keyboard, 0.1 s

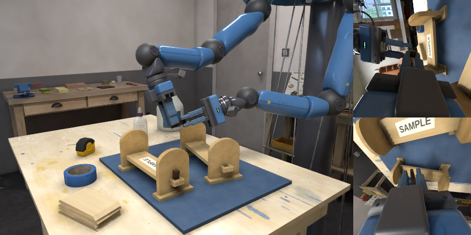R -19 228 872, 33 93 -16, -46 31 83, 22. L 24 230 881, -94 29 -20, 32 93 -16, 13. Base. Camera 412, 0 24 97, 100 2 0

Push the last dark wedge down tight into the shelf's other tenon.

R> a8 r13 w1 e1 j1 L> d1 s3 i1 l1 x13
